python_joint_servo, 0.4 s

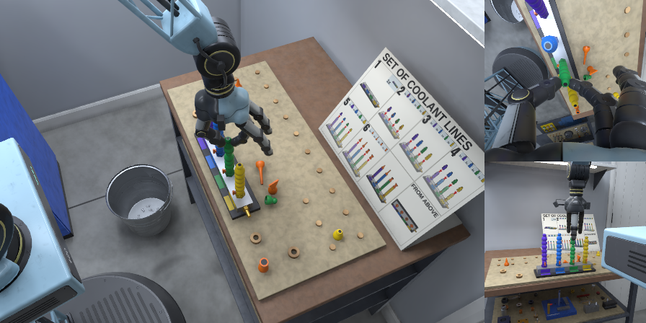R joints -34 26 -32 127 24 30 17, 578 47 199, 6 -2 -100, 84 -54 6, 10, tips 0 -18 175, 30 94 176, 0 15 177, -30 94 177. Torso joints 582. Base. Camera 298 -450 957, 30 47 -83, 84 -54 0
arm.servo_j([-0.589, 0.446, -0.565, 2.208, 0.419, 0.530, 0.289])
arm.gripper.move(0.010)
arm.move_thumb(0.000, -0.018, 0.175)
arm.move_index(0.030, 0.094, 0.176)
arm.move_middle(0.000, 0.015, 0.177)
arm.move_ring(-0.030, 0.094, 0.177)
torso.move(0.582)
base.move(0.000, 0.000, 0.000)

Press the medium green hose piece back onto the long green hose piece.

arm.servo_j([-0.604, 0.429, -0.581, 2.207, 0.401, 0.547, 0.304])
arm.gripper.move(0.000)
arm.move_thumb(0.000, -0.007, 0.171)
arm.move_index(0.030, 0.094, 0.177)
arm.move_middle(0.000, 0.000, 0.170)
